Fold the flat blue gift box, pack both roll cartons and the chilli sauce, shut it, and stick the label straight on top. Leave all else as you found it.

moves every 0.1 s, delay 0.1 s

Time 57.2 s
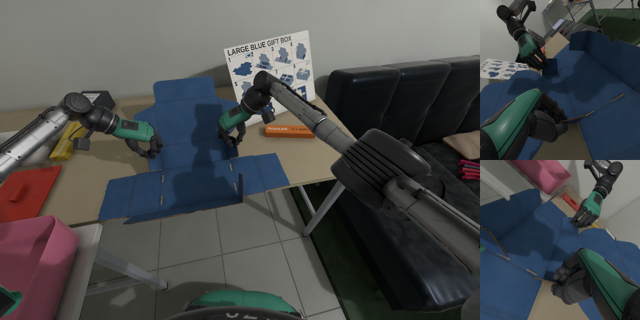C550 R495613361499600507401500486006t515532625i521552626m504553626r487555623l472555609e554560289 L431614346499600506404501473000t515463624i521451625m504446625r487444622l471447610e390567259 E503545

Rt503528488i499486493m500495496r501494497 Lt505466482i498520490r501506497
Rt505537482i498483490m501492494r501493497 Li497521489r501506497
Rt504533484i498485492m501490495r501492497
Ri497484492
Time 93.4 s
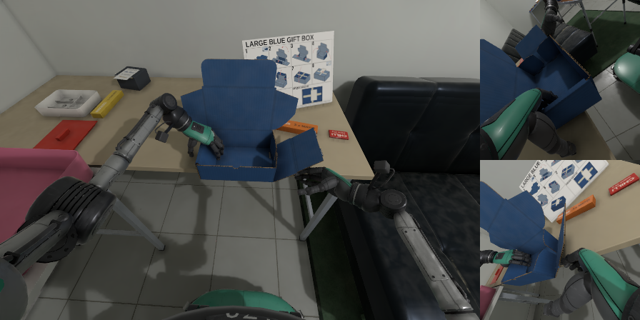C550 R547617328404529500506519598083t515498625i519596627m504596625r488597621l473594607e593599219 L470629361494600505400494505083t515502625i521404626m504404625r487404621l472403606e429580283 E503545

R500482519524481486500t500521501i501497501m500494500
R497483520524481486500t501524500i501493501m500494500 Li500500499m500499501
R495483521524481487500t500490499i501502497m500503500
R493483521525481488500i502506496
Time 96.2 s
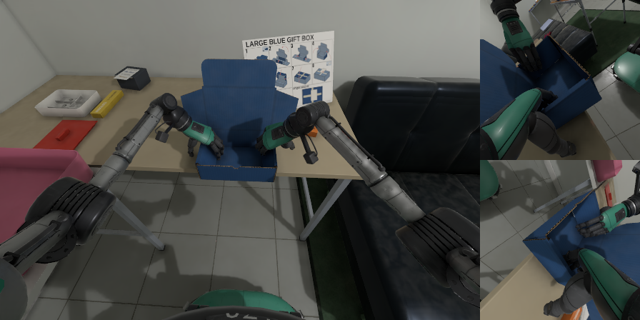C550 R534620359527585545404528506083t515498625i521596625m504596625r488597621l473594607e585584268 L470629360492599508401491505084t515502625i521403626m504403626r487404621l472403606e428581281 E503545

R500501500505498498500 L499486498520503511500
R500501498505498497500 L496483496525504513500
R500501498504498497500 L493486494526506512500i500502500
R501501499504498497500 L491490494525506509500m500502499
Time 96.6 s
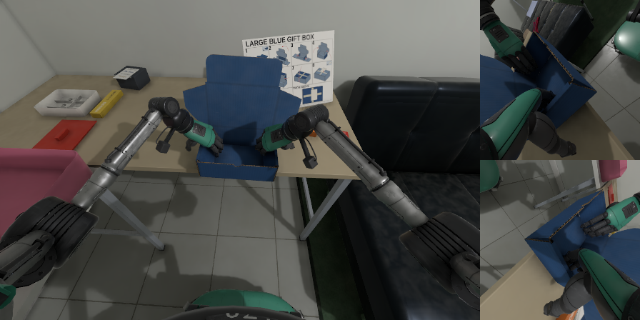C550 R534620359529581552405531505082t515498625i521594626m504596625r488597621l473594607e586584266 L468623360478589540404474505084t515502625i521402625m504405627r487404621l472403606e419585272 E503545

R506501499503499498500i500498500 L488495497518505506500i500503500m500500499
R511502499502500499500 L485499499511503503500i500504500m500499499
R515503500i500497501 L484500500i500505501
R515504500 L485501500501500501500i500509502
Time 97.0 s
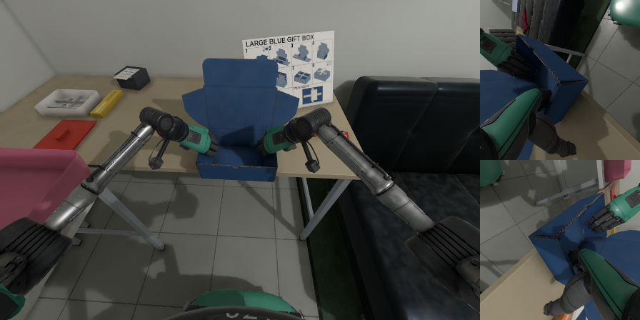C550 R536620359529579555405531505087t515498625i519602624m504598625r488597621l473594607e589585264 L464621359477579557405468505089t515502625i520396623m504400625r487404621l472403606e412587265 E503545

R512504500i502490502 L488502501i501513503
Ri502485503m501495501 L491502502i501517504m501508501
Ri503482504m501493501 Li502520504m501510501
Ri503480504m501491501 Li502523504m501511501
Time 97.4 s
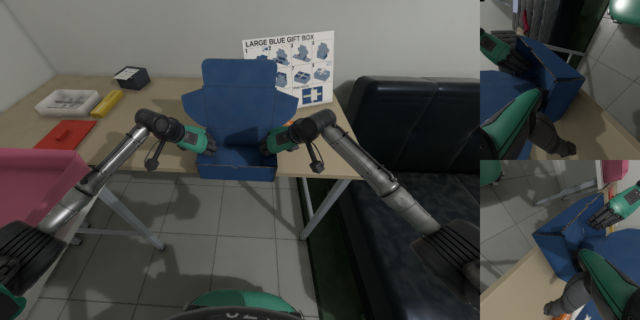C550 R537620359528579555405530505091t515498625i519606623m503602625r488597621l473594607e589585264 L462621359477579557405469505092t515502625i520393622m503397625r487403621l472403606e411587264 E503545

R508504501i503478504m501490501 Li502525504m501513501
R511505500i503476504m501490501 L489503502i501527504m501514501
R515505500i503475504m501489501 L486503502i501528503m501514500
R517505500i503473504m501488501 L484504502i501530503m501515500
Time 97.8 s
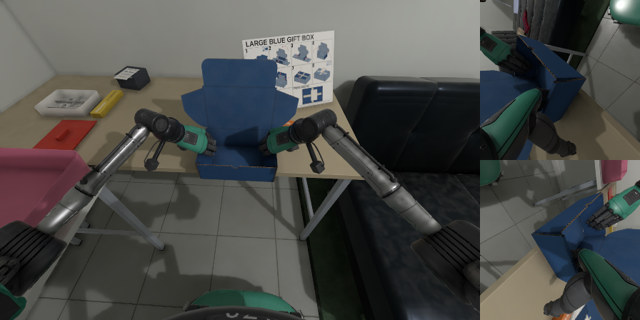C550 R537620358527579555404529505091t515498625i519606623m503602625r488597621l473594607e590585263 L462621359478579558405470505091t515502625i520394623m503398625r487404621l472403606e411587264 E503545

R518506501i503470504m502486501 L483504503499500503500i501532503m502516500
Ri503468503m502485501 Li501532503m502517500
Ri503466503m501483501 Li501533502
Ri503464502m501483500 Li501528501m501513500
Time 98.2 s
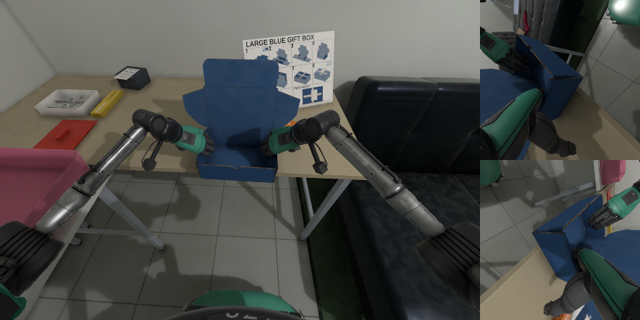C550 R539620358526579555404529504089t515498625i521604623m504600625r488597621l473594607e591585263 L461621360478579557405469506084t515502625i521402625m504404625r487404621l472403606e410586264 E503545

Ri502464502m501483500 Li501528501
Ri501465501 Li501528501
Rm500490500
Rm500492500 Lm500511500
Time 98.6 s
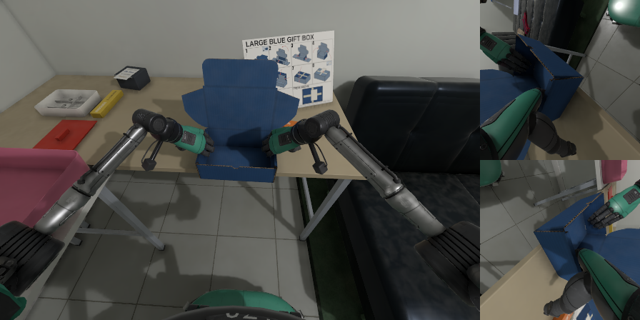C550 R539620358527579555405529505082t515498625i522595625m505593625r488597621l473595607e591585263 L461621359479579557405470506083t515502625i521403625m505405625r487404621l472403606e410586264 E503545

Rm499492500 L488503502500499503500i500528501
R513508501m499493500 L488506502m500510500
R512512501 L488511502
R512516501500502496500m500494500 L489515503
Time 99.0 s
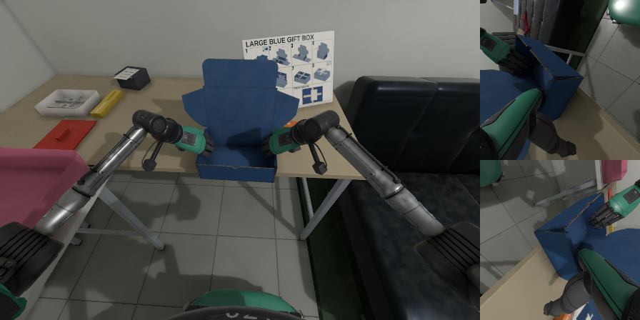C550 R539621359527579555404529505081t515498625i522595625m504593625r488597621l473595607e591585263 L461622360479579558405470506082t515502625i521404625m504406625r487404621l472403606e410587264 E503545

R512520501i500472500m500495500 L489519503m501509500
R512524501m501496500 L489522503499500504500m501507500
R512524501i501474500m501497500 L489523504m501506500
R512525501498501495500i501475500m501499500 L488525504i502524500m501504500
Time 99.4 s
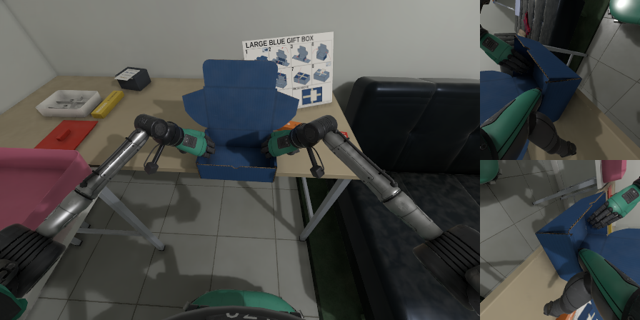C549 R538623359526579556404527506079t515498625i520592626m504591625r488597621l473595607e590586263 L462624361481579559404472506079t515502625i520408626m504409625r487404621l472403606e411587265 E503545

R513525502498501494500i502477501m501500501 L488524504i503522500m501502500
R513524502m501501501 L487523504i503521500m501501500
Ri503479501m500502500 Li503520500m501500500
Ri503480501m500502500 Li503519500m501499500
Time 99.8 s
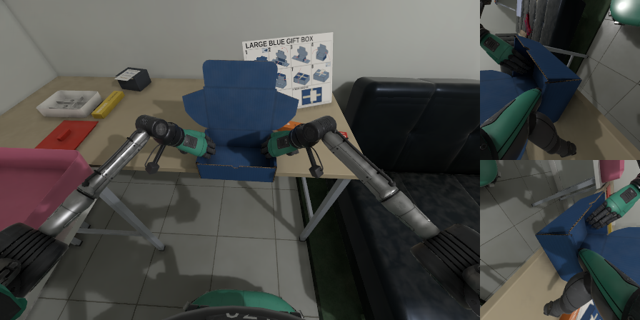C549 R538624359526580554404526507079t515498625i520592626m505593626r488597621l473595607e589586264 L462625361481580557404472506078t515502625i520409626m505409625r487404621l472403606e411588265 E503545

Ri503481501m499503500 L487522504500500506500i503518501m500498501
Ri503481500m500503500 Li503517501m500497501
Ri503482500 Li504516500m499497500
Ri503483500 Li503516500m499497499
R510517503i503484500 L491515504i503515500
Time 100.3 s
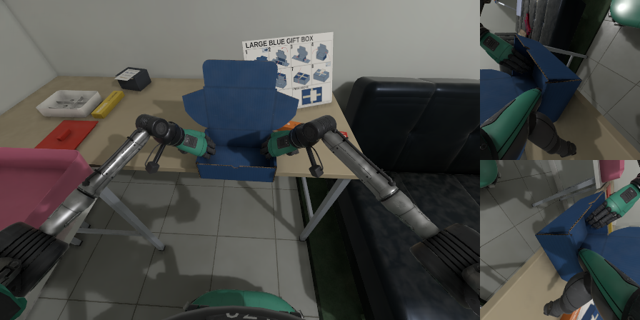C549 R538624359526581553404527507081t515498625i520592626m504596626r488597621l473596607e589586264 L462625361480580557404472506080t515502625i521408626m504406625r487404621l472403606e411587266 E503545

R505507502 L495506503i503514501
R500498502i503485501 L500497502i503514501
R496489501 L504488501i503513501
R496487499i502488501 L505487499i502511501
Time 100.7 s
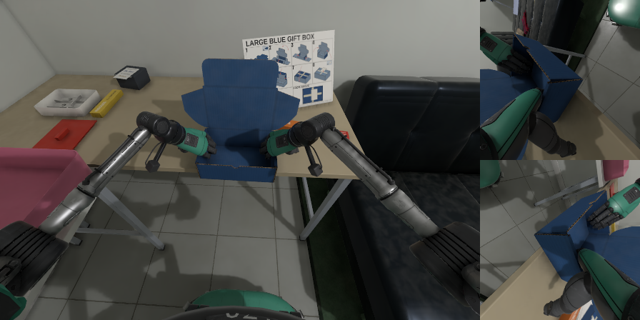C550 R537622357529580553405531507080t515498625i523589627m504596626r488597621l472596607e589585262 L463622359478579557405469506080t515502625i524410626m504404625r487404621l472403606e411587264 E503545

Ri501491500 L502491498
Ri501495500 Li499506500
R501499501i501497500 Li498504500
Ri498499500 Li498502500
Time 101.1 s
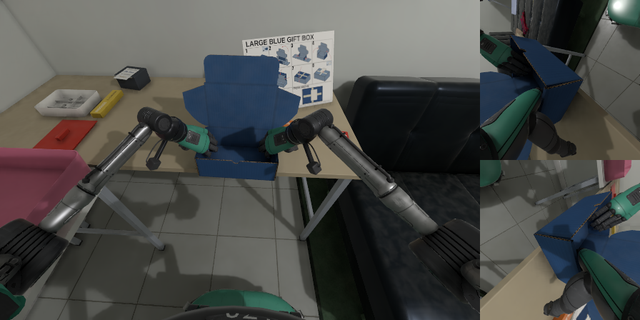C550 R536620357531579554406532507079t515498625i525587627m504596626r488597621l472596607e589585264 L464620359477578558406468506079t515502625i524412627m504404625r487404621l472403606e411586265 E503545

Ri498500500 Li499501500
Ri497501500 Li499500500
Ri499502500 Li498499499
R500500500i498502499 Li498498499
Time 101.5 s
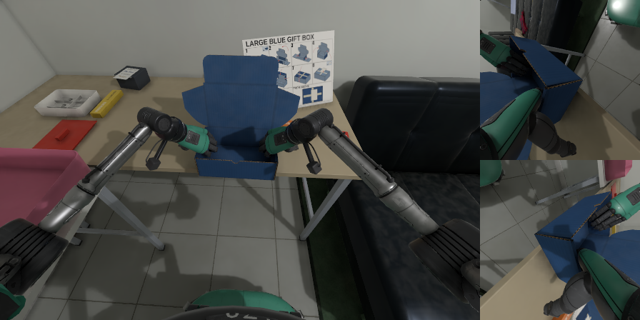C550 R537619358531578554406533507080t515498625i523590627m504596626r488597621l472596607e589585264 L464620359477578557406467506080t515502625i522410626m504404625r487404621l472403606e411586265 E503545

R500504500i498503499 L500504500i498497499
R499510500i498503499 L501510500i499497500
R496510500i499504500 L504511499i500496500
R493506500i500503500 L507505499e507505499
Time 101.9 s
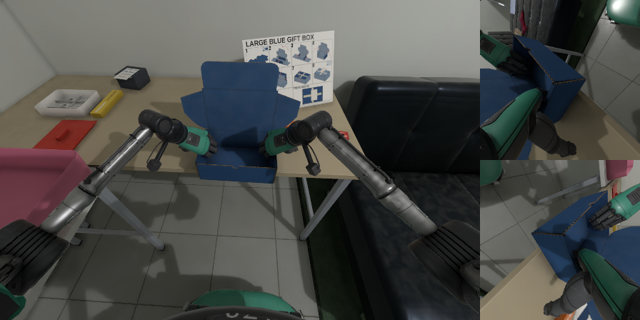C550 R536622358531578554406533507082t515498625i521594626m504596626r488597621l472596607e588585263 L464623359477578557406467506082t515502625i521406626m504404625r487404621l472403606e412587264 E503545

R492501500 L507501499i500498500
hold
hold
hold
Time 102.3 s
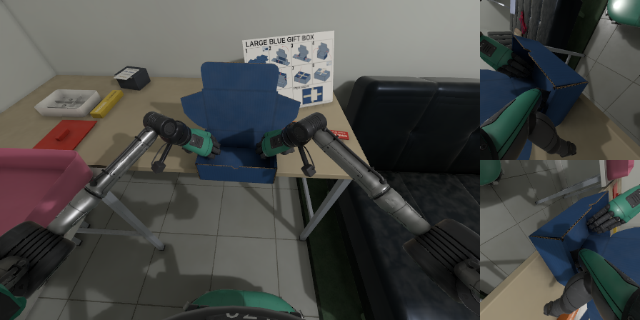C550 R534623358531578554406532507083t515498625i521596626m504596626r488597621l472596607e587586264 L466624359477578557406467506083t515502625i521404626m504404625r487404621l472403606e414588264 E503545

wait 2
R501500499 L500500499
R501500498 L500499498
hold
L500499499
hold
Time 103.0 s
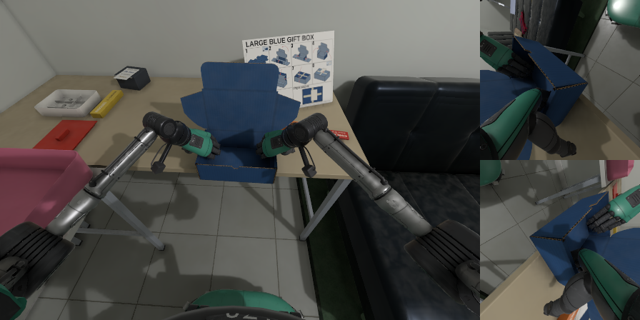C550 R534623357531578554406532507083t515498625i521596626m504596626r488597621l472596607e588586264 L466623358477579557406467506083t515502625i521404626m504404625r487404621l472403606e413588264 E503545

hold
R499500500500500501500t500502500i500498500m500497500r500496500l500497501 L500500500500500499500t500497500i500502500m500504501r500504500l500501500
R499500499500501503500t500504500i500496500m500496500r500495500l500495502 L501500500499500498500t500496500i500504500m500506501r500505500l500502501
R499500499499501503500m500496500r500495500l500495502 L501500500499500497500t500496500m500505500r500505500
R499500499499500503500t500504500i500496500m500495500r500495500l500494501 L501500501499500497500t500496500i500504500m500505500r500505500l500504502
R498499500499500503500t500504500i500496500m500495500r500495500 L501500501498500496500t500496500i500504500m500505500r500505500l500503501
